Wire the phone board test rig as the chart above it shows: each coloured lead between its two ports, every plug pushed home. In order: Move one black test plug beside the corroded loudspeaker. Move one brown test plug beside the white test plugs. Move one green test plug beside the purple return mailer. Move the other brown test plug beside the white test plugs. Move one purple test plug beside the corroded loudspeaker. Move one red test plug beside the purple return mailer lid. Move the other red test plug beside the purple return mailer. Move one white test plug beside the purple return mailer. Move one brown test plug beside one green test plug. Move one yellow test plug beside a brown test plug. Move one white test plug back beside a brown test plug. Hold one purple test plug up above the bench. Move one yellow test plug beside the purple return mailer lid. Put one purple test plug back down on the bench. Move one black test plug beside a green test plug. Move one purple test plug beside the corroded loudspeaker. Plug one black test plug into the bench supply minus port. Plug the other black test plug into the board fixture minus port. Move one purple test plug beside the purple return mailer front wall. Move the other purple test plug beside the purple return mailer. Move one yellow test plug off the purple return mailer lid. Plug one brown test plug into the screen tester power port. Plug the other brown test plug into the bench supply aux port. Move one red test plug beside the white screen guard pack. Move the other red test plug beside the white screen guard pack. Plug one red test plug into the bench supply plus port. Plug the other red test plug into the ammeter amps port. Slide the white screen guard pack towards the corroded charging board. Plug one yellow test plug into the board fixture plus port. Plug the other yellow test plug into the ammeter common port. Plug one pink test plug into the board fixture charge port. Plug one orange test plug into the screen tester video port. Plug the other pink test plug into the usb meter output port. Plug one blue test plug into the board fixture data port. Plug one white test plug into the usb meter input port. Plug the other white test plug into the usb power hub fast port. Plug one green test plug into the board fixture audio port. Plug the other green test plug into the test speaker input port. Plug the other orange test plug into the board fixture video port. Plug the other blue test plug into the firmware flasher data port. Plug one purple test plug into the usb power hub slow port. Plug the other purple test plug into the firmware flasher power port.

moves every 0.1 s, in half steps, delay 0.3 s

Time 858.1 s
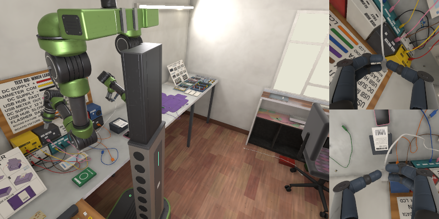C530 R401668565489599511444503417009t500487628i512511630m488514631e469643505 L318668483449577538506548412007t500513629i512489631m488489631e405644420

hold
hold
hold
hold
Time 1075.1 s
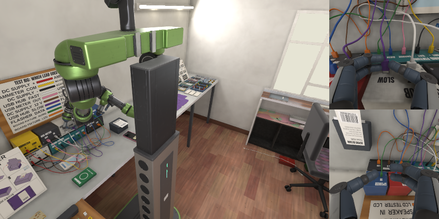C530 R385684547473595512459500409021t500480630i512519630m488519631e471664504 L332708523507600504431508428009t500517628i512491630m488489632e388640462

L498496500t500492496i500506496m500510494
hold
L496494501504500497500
L496494503509500493500
L494494503509500493500
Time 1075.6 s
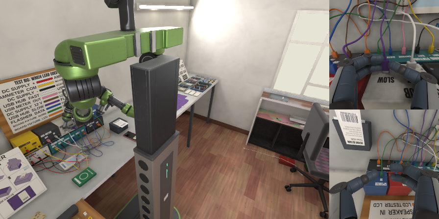C530 R385684547473595512459500409021t500480630i512519630m488519631e471664504 L332708523507600504431508428009t500516628i512491630m488489632e388640462

L494496503504500497500
L493496505495500505500
L491496507491500511500
L489496509
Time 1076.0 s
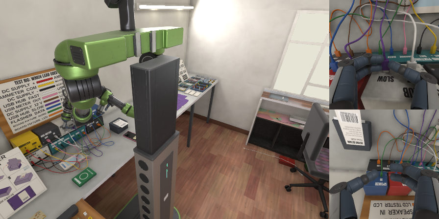C530 R385684546473595512459500409021t500480630i512519630m488519631e471664504 L332708523510599507431512429009t500516628i512491629m488490632e387640461

L487494508498500504500
L485494510502500500500
L480494512
hold
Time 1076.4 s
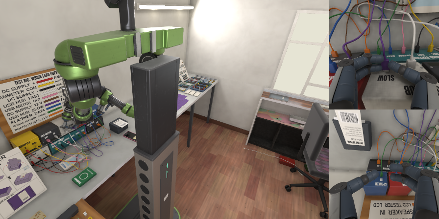C530 R386684547473595512459500409021t500480630i512519630m488519631e471664504 L332708523507600503431507428009t500516628i512491629m488490632e387639463

hold
hold
hold
L492496503
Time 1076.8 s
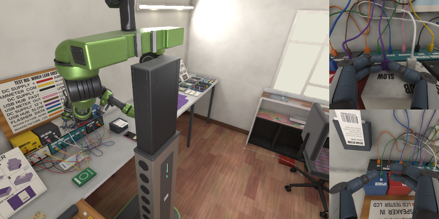C530 R386684546473595512459500409021t500480630i512519630m488519631e471664504 L331708524507600504432507427009t500516628i512491629m488490632e386637464

L496498501
L498498500
hold
hold
